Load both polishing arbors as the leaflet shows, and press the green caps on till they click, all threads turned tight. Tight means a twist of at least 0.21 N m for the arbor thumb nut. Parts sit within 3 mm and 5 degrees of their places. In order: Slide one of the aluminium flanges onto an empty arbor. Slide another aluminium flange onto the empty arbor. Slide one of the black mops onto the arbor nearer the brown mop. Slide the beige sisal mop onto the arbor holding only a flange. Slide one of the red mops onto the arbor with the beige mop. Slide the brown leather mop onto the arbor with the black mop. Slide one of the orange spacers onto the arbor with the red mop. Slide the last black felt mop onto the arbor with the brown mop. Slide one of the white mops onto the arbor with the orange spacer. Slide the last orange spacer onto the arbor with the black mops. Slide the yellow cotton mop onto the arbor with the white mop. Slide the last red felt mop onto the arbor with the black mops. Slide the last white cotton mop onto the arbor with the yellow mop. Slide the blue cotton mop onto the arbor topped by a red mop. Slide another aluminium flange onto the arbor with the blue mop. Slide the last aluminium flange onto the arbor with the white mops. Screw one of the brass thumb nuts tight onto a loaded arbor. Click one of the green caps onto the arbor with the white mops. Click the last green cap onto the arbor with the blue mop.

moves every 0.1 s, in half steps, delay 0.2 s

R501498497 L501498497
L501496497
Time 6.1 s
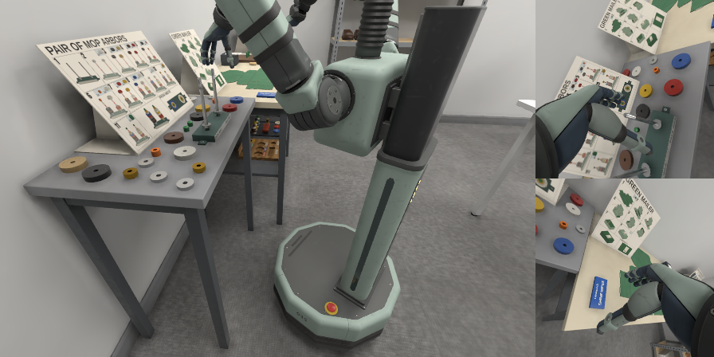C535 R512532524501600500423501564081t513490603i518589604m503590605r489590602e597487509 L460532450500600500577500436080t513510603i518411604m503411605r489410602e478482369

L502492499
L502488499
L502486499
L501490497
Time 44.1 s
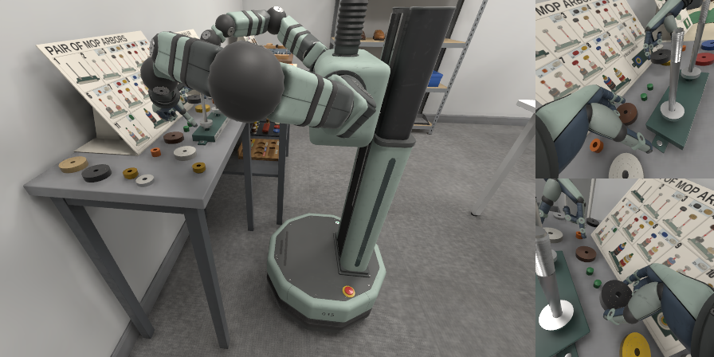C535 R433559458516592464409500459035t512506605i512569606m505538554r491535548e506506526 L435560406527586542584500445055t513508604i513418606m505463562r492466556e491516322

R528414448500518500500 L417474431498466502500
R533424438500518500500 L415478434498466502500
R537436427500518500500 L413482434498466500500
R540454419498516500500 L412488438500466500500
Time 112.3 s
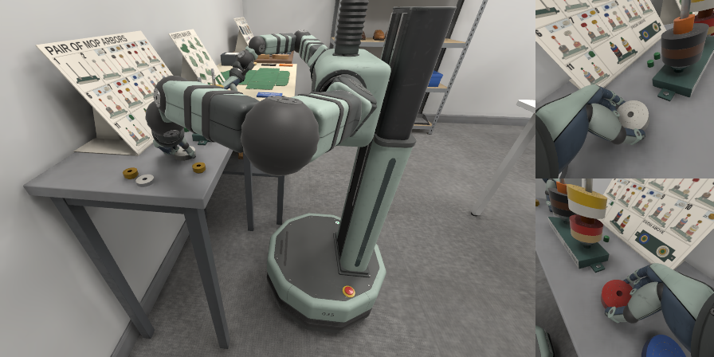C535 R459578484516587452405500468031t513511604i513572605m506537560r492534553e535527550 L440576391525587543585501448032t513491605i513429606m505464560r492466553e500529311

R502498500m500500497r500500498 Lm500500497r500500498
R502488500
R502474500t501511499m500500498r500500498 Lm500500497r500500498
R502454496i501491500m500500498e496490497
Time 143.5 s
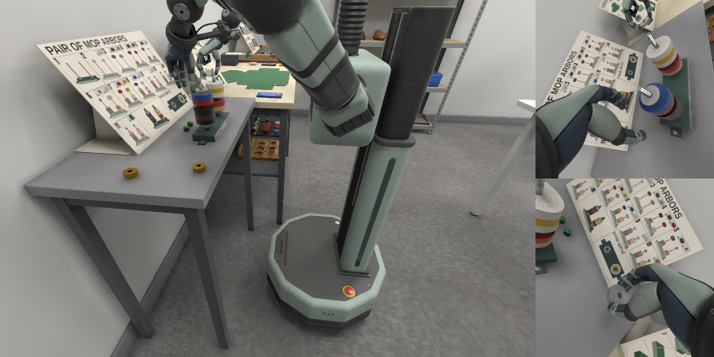C535 R442547491500600500405500469031t513518604i520561605m505561605r492536547e525497533 L443539409500600500565500424053t513494605i520427605m505428605r492465552e497494334

R527446406 L455532425498484500500
R528452402 L457538427500484500500
R526464402 L459542428500484502500
R524482415 L459546430498484502500
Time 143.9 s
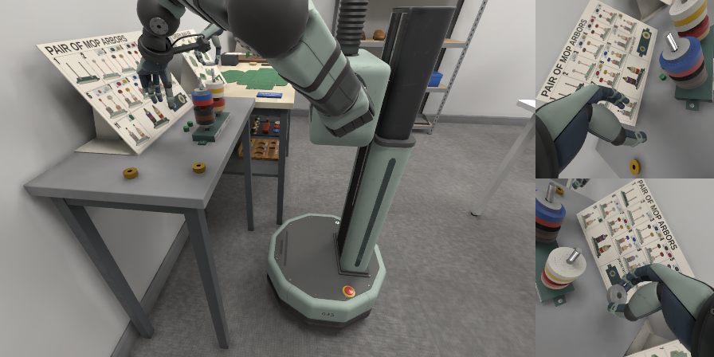C535 R447535471500600500405500469030t513518604i520561605m505561605r492536547e523488523 L432544392501600500574500432055t512495605i520427605m505427605r492466555e497500328

R520498431500500498500 L460550432498484500500
R513508460 L462554438500486500500
R506512485 L465560442500488500500
L472558453498490500500
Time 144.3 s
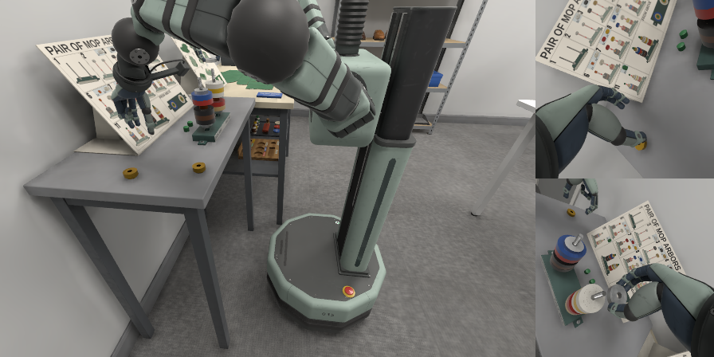C535 R452530453500600501405500469030t513518604i520561605m505561605r492536547e521481511 L423554377500600500581500442055t512495605i520427605m505427605r492466555e496505323

L480552464
L489536479
L497520492
hold
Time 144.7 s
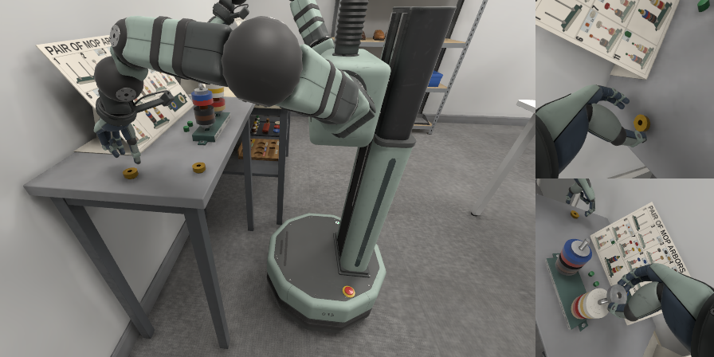C535 R453532451501600500405501469030t513518604i520561605m505561605r492536547e521481510 L416567367501600500585499447055t512495605i520427605m505427605r492466555e495511321

hold
hold
L502498502
hold
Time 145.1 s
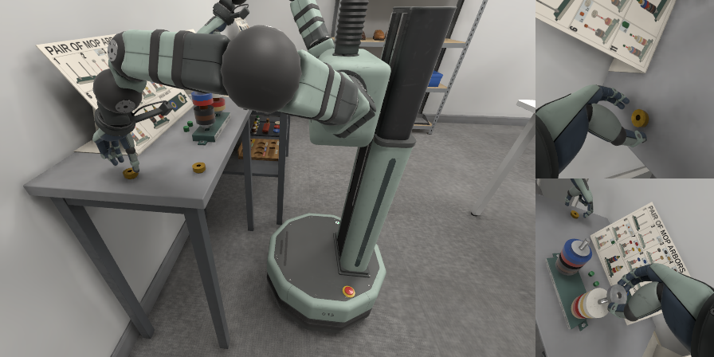C535 R453532451501600501405501469030t513518604i520561605m505561605r492536547e521481510 L415570365500600500585500447055t512495605i520427605m505427605r492466555e495513320

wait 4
R504500503 L502498504
L501498506
hold
L502498502
hold
R502500502
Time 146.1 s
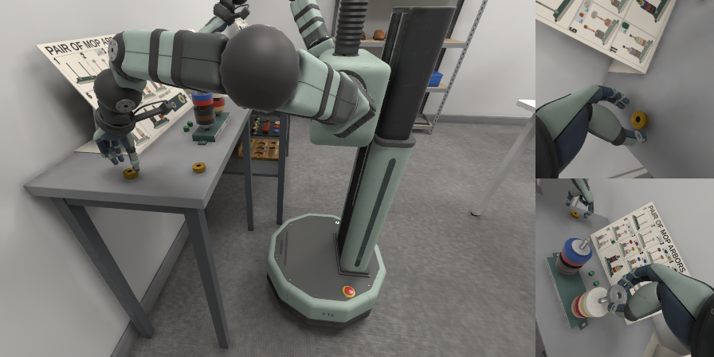C535 R453532451501600501405501469030t513518604i520561605m505561605r492536547e521481511 L415570366500600500585500447055t512495605i520427605m505427605r492466555e494513320

R502508502
R502514502
R500516502
R502516502
R502510502
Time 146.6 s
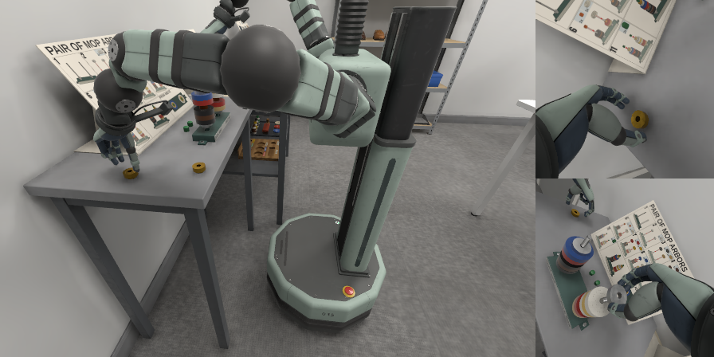C535 R453534451501600501405501469030t513518604i520561605m505561605r492536547e520482511 L415570366500600500585500447055t512495605i520427605m505427605r492466555e495513320

hold
hold
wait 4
R502512502 L502512500t500497500i500503500m500504500
R502526502 L502528500t500493500i500507500m500507500
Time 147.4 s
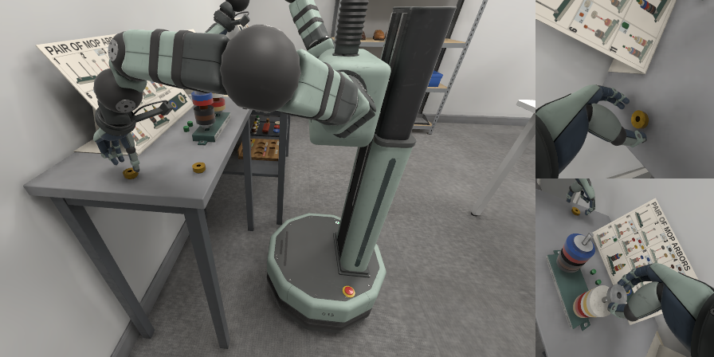C535 R453536451501600501405501469030t513518604i520561605m505561605r492536547e520482512 L415569366500600500585500447055t512495605i520427605m505427605r492466555e495513320

R502534502e483516508 L502530500t500490500i500510500m500510500
R502532502e483514508 L502518502t500489500i500511500m500511500
R502526502 L502508502t500489500i500511500m500511500
R502516502 Lt500490500i500505500m500505500
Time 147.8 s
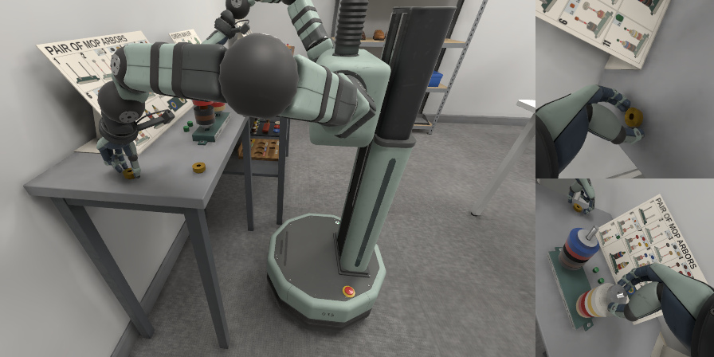C535 R453542451501600501405501469030t513518604i520561605m505561605r492536547e518484513 L415575366501600500585500447041t512488605i520435605m505435605r492466555e494514320

R502510502 Lt500497500i500505500m500505500
Li500502500m500501500
Lt501496499i499504499m500504499r500500499
Lt501490497i499505498m500505498r500500497
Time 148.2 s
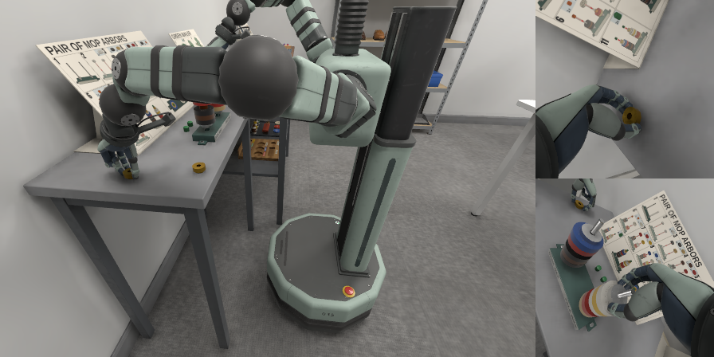C535 R453545451501600500405501469030t513518604i520561605m505561605r492536547e516485513 L415575366500600500585500447026t512481605i520442606m505442606r492466555e494515320

hold
Lt501489498i499506499m500505499
Lr500500498
Li499507499m500505498r500500498
Rt500507499i499497500m500496499 L502496502m500505498r500500498
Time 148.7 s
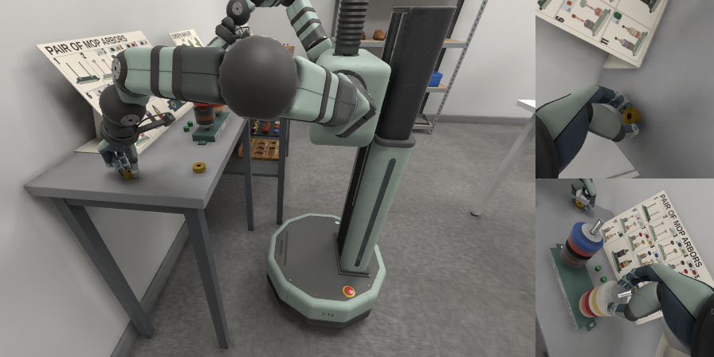C535 R453545451501600501405501469030t513518604i520561605m505561605r492536547e516485513 L415575366500600500585500447024t513480604i520443605m505443605r492466552e494515320

Rt500502500i500499500m500499500 L504486503
Rt500499500i500501500m500501500 L507474509r500500498
L511458523
R502498502t500499500i500501500m500501500 L516444536e499480512
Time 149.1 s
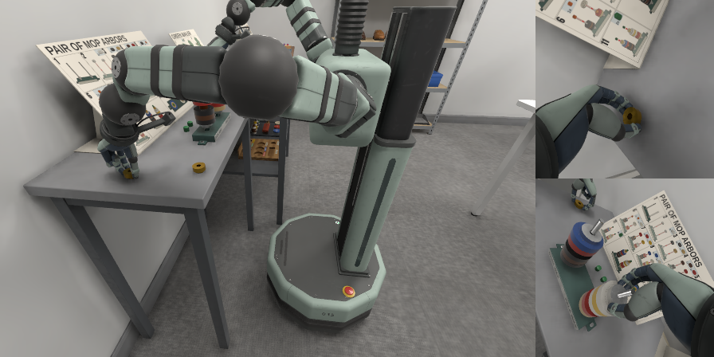C535 R453545451501600501405501469031t513517604i520561605m505561605r492536547e516485513 L415574366500600500585500447024t513481605i520443605m505444605r492466550e494515320

R502492502i500501500m500502500 L522432550r500499498
R502484502t500497500i500503500m500504500 L528426561
R505466505498500500500t500493500i500507500m500507500r500499502 L533424573
R505448511496500500500t500491500i500508500m500508500r500498505 L535428576
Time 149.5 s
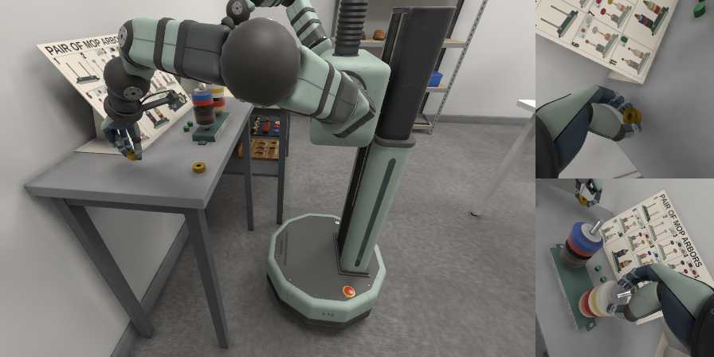C535 R453544451501600501405501469034t513516604i521562605m505562605r492536547e516485513 L418564372500600500585500447024t512481605i520443605m505444605r492466548e495510322

R509430525490500499500t500493500r500498506 L536432580502500502500r499499499
R515424544485500496500t500497500i499504500r500499505 L536436582
R525434572481500494500r500500504 L538440584
R531452593477498493500 L539444586
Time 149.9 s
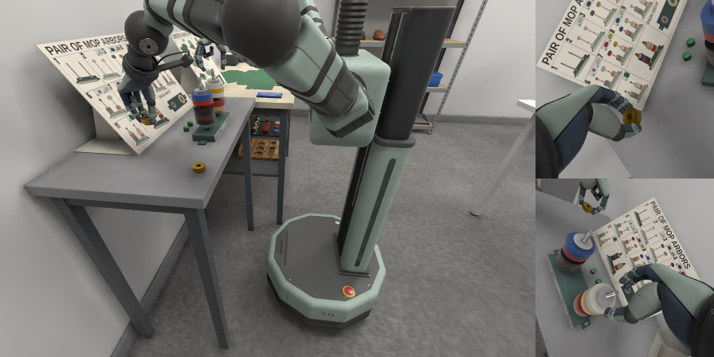C535 R453534453501600497405500469049t513508604i521570605m505570605r492534551e521484515 L425549388500600500585500447024t512481605i520443605m505444605r492465547e495500329

R535474605477498493500 L541448588e493464555
R535492609477500493500 L541452590
R535506609479500492500e543568569 L541458590
R535512605481500494500e539568558 L543462591
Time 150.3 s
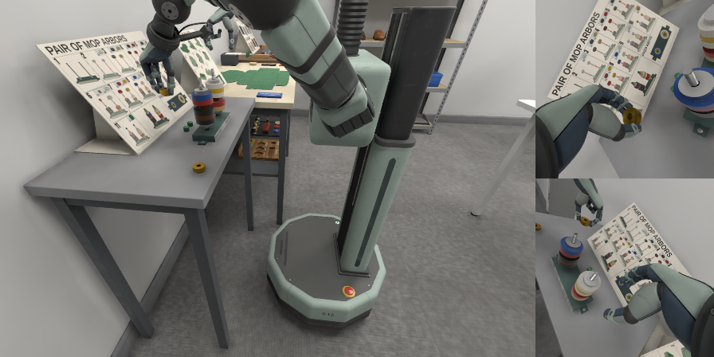C535 R459523471506598481405500468051t513507604i520571605m505571605r492534555e532490530 L433537406500600500585500447024t512481605i520443605m505444605r491464546e495491340

R531514589487500495500e531552541 L543468591
R525512570 L544472593
R515508542 L544482593502500500500
R508504519 L545490589
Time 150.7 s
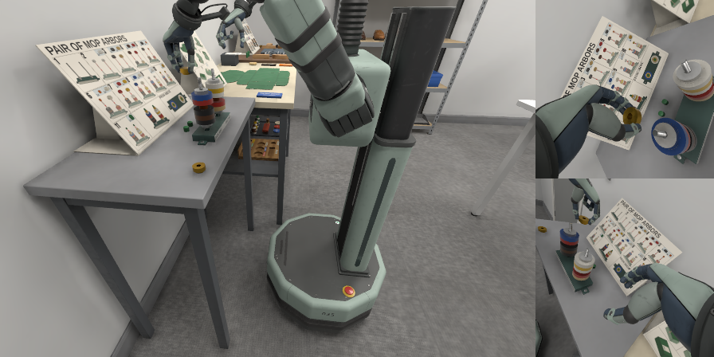C535 R466525493510594468405499469051t513507604i520572605m505571605r492534555e541504542 L442529426500600500585500448024t512481605i520443605m505444605r491464546e495484354

R505500505 L540498578
L532506563
L519510540
R502498496500500500500 L510510517
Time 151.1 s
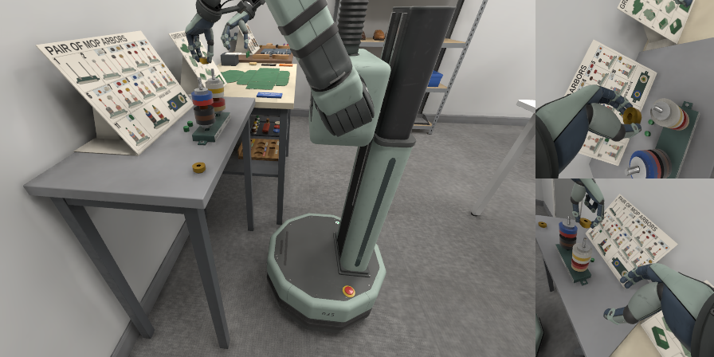C535 R468527499510594467405499468051t513507604i520572605m505571605r492534555e543507544 L451527445500600500585500448024t512481605i520443605m505444605r491464546e497480370

L504506503
hold
hold
hold
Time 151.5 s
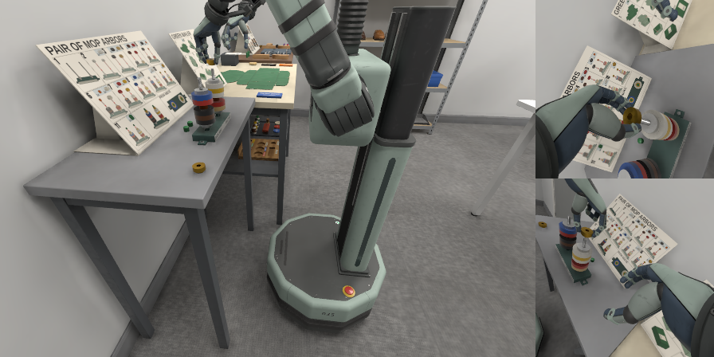C535 R468527499510594467405499468051t513507604i520572605m505571605r492534555e543507544 L453529451500600500585500448024t512481605i520443605m505444605r491464546e497479374

hold
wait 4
R502498496 L501498494
R501498494
hold
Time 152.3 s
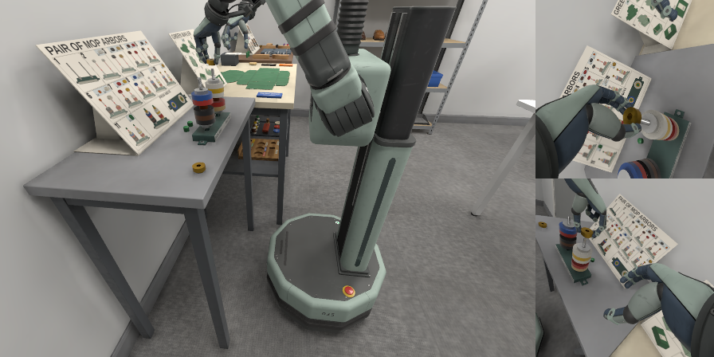C535 R468527499510594467405499469051t513507604i520572605m505571605r492534555e543507544 L453529451500600500585500448024t512481605i520443605m505444605r491464546e497480374

hold
hold
L503504496
L503510496
L503514496
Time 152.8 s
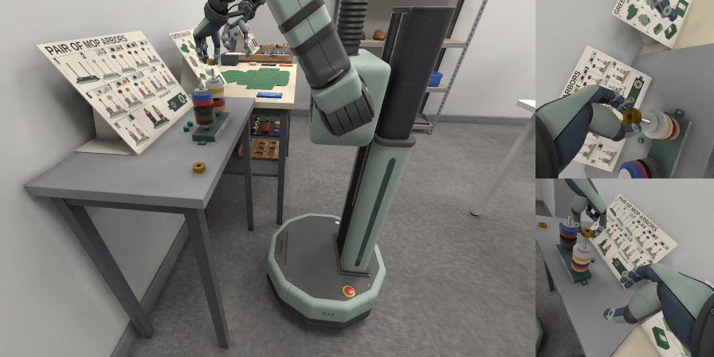C535 R468527499510594467405499469051t513507604i520572605m505571605r492534555e543507544 L453529450500600500585500448024t512481605i520443605m505444605r491464546e497480374

L502514498
L502508498
hold
hold
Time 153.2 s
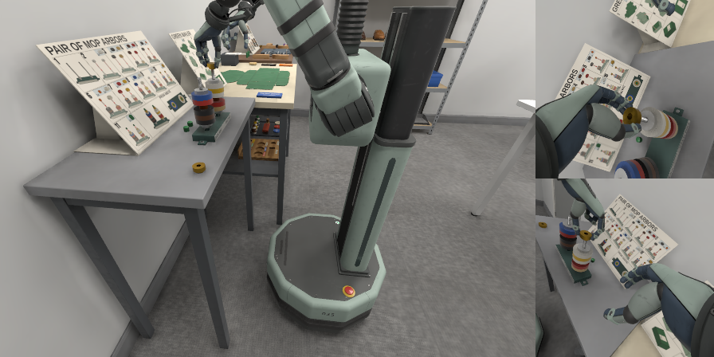C535 R468527499510594467405499469051t513507604i520572605m505571605r492534555e543507544 L453532450500600500585500448024t512481605i520443605m505444605r491464546e496480373

R502498498
hold
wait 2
L502494498
L502488498
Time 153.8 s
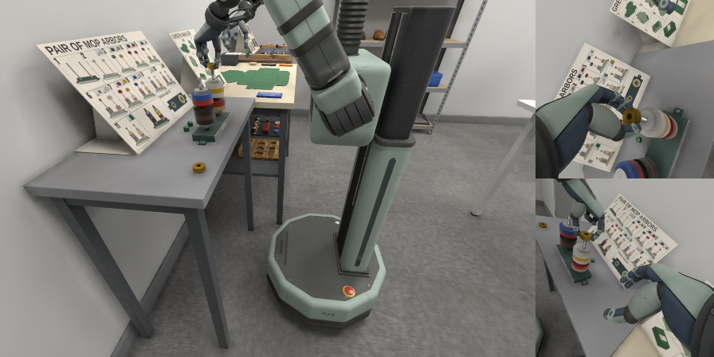C535 R468527499510594467405499468051t513507604i520572605m505571605r492534555e543507544 L453532450500600500585500448024t512481605i520443605m505444605r491464546e496480373

L502486498
L502490498
L502494498
hold
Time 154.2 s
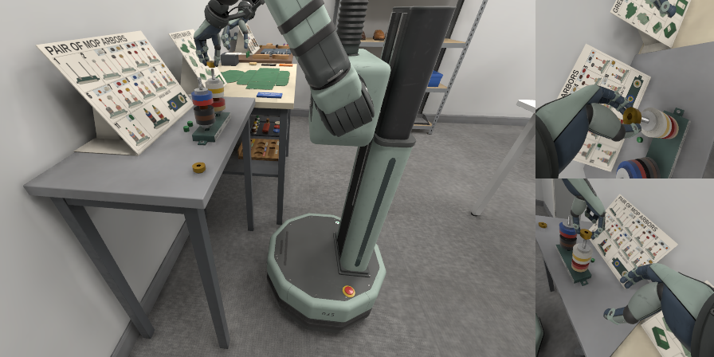C535 R468527499510594467405499469051t513507604i520572605m505571605r492534555e543507544 L453530450500600500585500448024t512481605i520443605m505444605r491464546e496480373

hold
Lt500489497m500503499
hold
hold
hold
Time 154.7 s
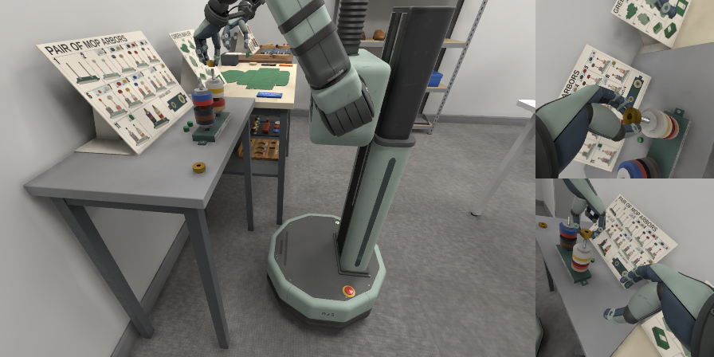C535 R468527499510594467405499468051t513507604i520572605m505571605r492534555e543507544 L453530450500600500585500448024t512480605i520443605m505444605r491464546e496480373

L504498500
L504498503
L502500504
L502504500t503490498i500506499m500505499
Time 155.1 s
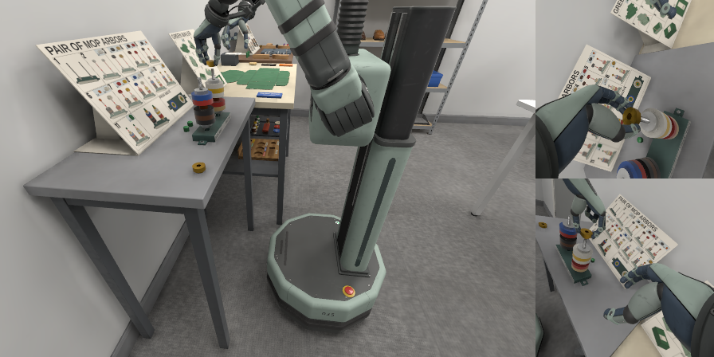C535 R468527499510594467405499468051t513507604i520572605m505571605r492534555e543507544 L453530450500600500585500448024t511480604i520443605m505443605r491464546e496480374

L502510496
L502510496
L502506498
hold
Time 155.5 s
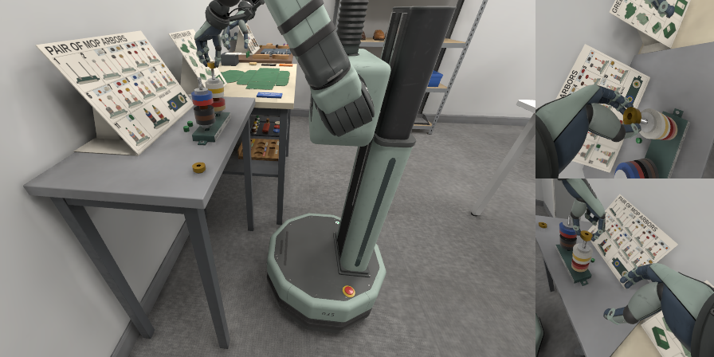C535 R468527499510594467405499469051t513507604i520572605m505571605r492534555e543507544 L453532451500600500585500448024t512480604i521443606m505444606r491464546e496480374

hold
hold
hold
hold
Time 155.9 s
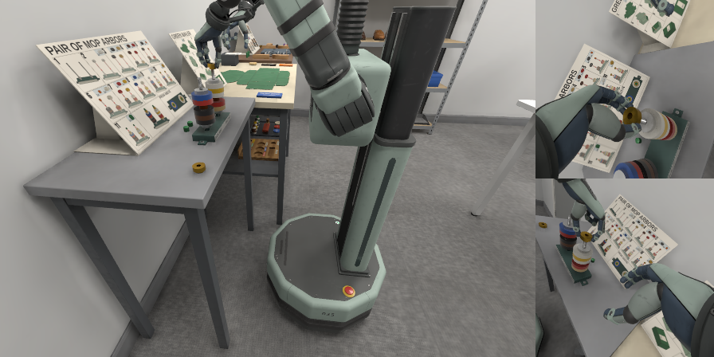C535 R468527499510594467405499468051t513507604i520572605m505571605r492534555e543507544 L453532451500600500585500448024t513480604i521443606m505444605r491464546e496480374

hold
L502508498e490508499
L502516498
L502522496
L502520498500502500500
L502520498500512500500t501489498i498507498m500499500
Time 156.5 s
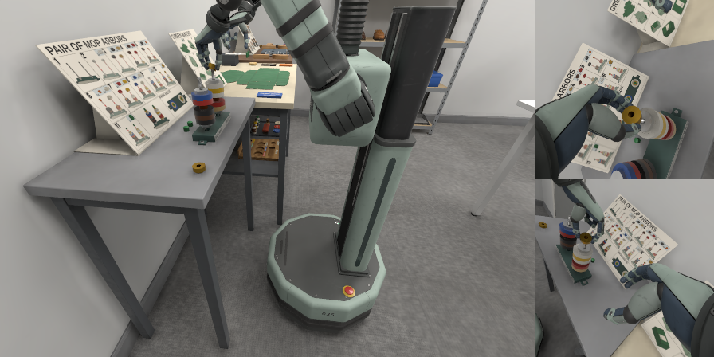C535 R468527499510594467405499469051t513507604i520572605m505571605r492534555e543507544 L454534451500600500585500448023t513480604i521443606m505446605r491464546e495481374

L498514500500524502500t501489498i499504499m500502499
L498508498500544502500t500492498i499503499m500503499
L498502498502560500500t500495499m500503499
L500498496502566500500t499500500i500501500m500501500r500500501
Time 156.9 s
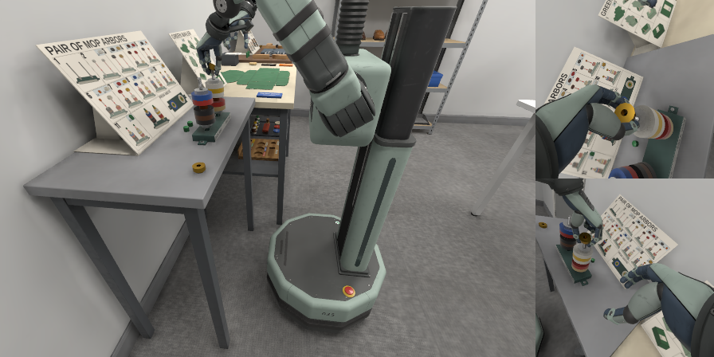C535 R468527499510594467405499468051t513507604i520572605m505571605r492534555e543507544 L454538451499600500578500437013t513474603i519449604m505448604r491464546e492483371

L500496496500560500500t500501501i500499501r500500502
L500498498500536500500t499502501m500499501r501501503
Lr501501503
Lr500501503
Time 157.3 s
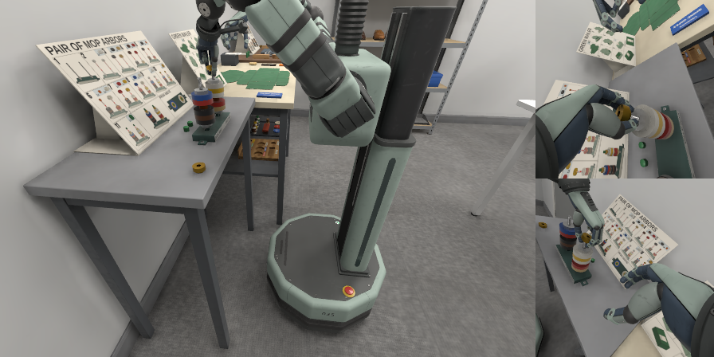C535 R468527498510594467405499469051t513507604i520572605m505571605r492534555e543507544 L454538451500600500543500410011t513473603i519449605m505450604r491464548e488487364

Lr500501503
hold
Lr500501502
Lt500501500r500500502
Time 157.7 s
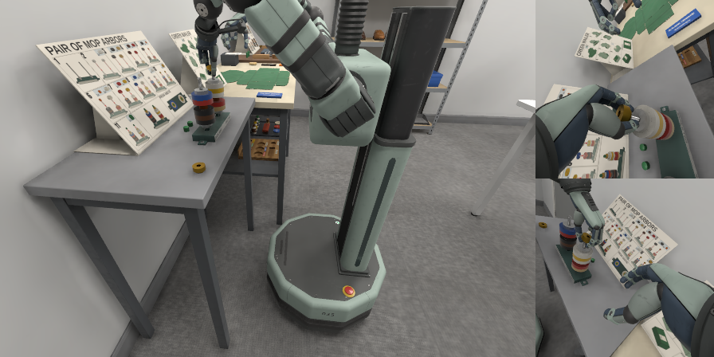C535 R468527499510594467405499469051t513507604i520572605m505571605r492534555e543507544 L453538451500600500542500409013t513474604i519449605m505449605r491465551e487488363

hold
Rt500502500i500498500m500499500 Lr500500501
Rt500505500m500498500 L502500498t500499500r500500499
Rt500502500m500499500 Lt500499500i500499500
Rm500499500 Lt500501500m500499500
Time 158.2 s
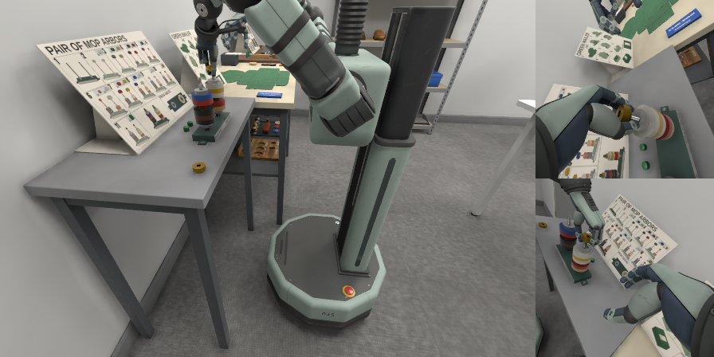C535 R468527499510594467405499469051t513507604i520571605m505571605r492534555e543507544 L453538451500600500542500409013t513475604i519449605m505449605r492466554e487488363

R502498496t500499500 L502498498i500498500m500498500
R496496480 L502492498t500502500i500498500
R489494459502498500500 L503482496t500504500i500495500m500495500r500500501
R484492435508496503500 L502468486t500507500i500492500m500492500r500500502e505496495
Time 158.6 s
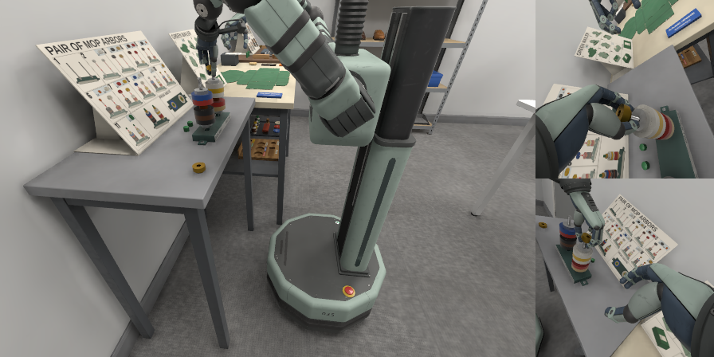C535 R468527498510594467405499469047t513510604i520570605m505570605r492534555e543507544 L453538451500600500542500409015t513476604i519448605m505448605r492466552e487488363

R478492418513494506500e460464471 L501454474t500512500i500489500m500488500
R474492404517490508500e447460460 L502448449500496500500t500515500i500487500m500488501r500500502
R474496398521488510500e443452448 L503450425500492500500t500515500i500488500m500487500
R473500394523488509500 L503466407500490500500t500509500i500491500m500490500
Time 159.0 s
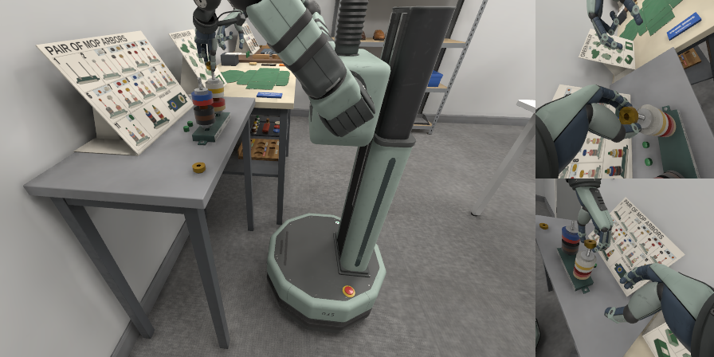C535 R464525487509596473406499466048t513510604i520570605m505570605r492534555e538501540 L453532448500600500542500409029t513482604i519440605m505440605r492466554e489487362

R471508395523488509500 L504482397500490500500t500503500m500494500
R472524401521488510500 L503500395500490500500
R475538410517490510500 L502514397500490500500
R482550436511494507500 L502526399498488500500
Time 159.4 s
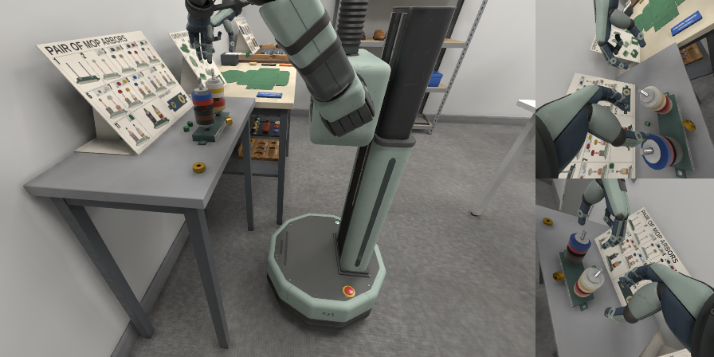C535 R458526465505599490410500457048t513510604i520570605m505570605r492534555e526490526 L454525430500600501548501412055t513496604i519428605m505427605r492466555e495486348

R491554463506496503500 L502536401498488500500
R498542486 L505542409498488500500e520546431
R502524498 L506550413498488500500
R502510502 L504556413498488500500
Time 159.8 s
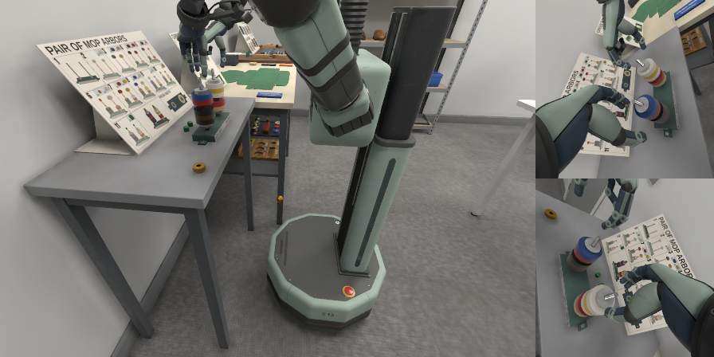C535 R453536451501600500412501452048t513510604i520570605m505570605r492534555e518486517 L454530408499600501555501416055t513495604i519427605m505427605r492466555e502492331

L502562417500488500500
L503568423500488498500
L503574427498490498500
L504580433498490500500
